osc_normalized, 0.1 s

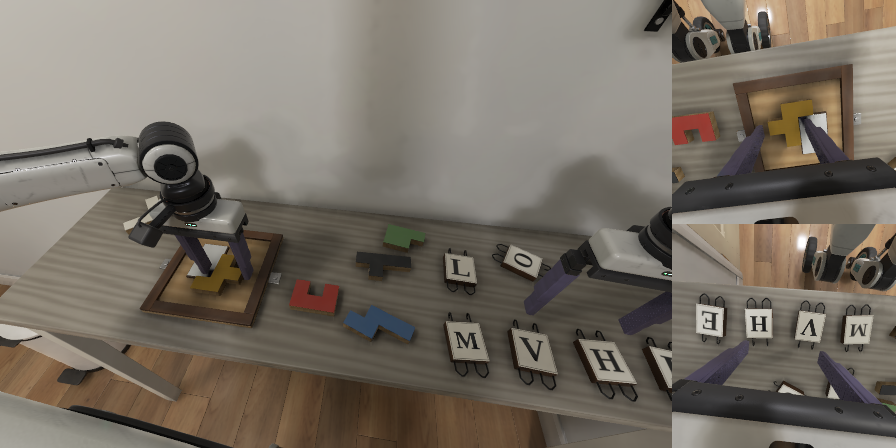R 427 -308 833, 0 0 -100, 0 100 0, 128. L 400 293 795, 0 0 -100, -8 100 0, 75. Base. Camera 147 18 1260, 66 15 -74, 23 -97 0

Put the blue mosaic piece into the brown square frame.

[0.000, 0.000, 0.000, 0.000, 0.000, 0.000, -1.00, -0.002, -0.028, 0.040, 0.000, -0.003, -0.007, -0.58, 0.000, 0.000, 0.000]
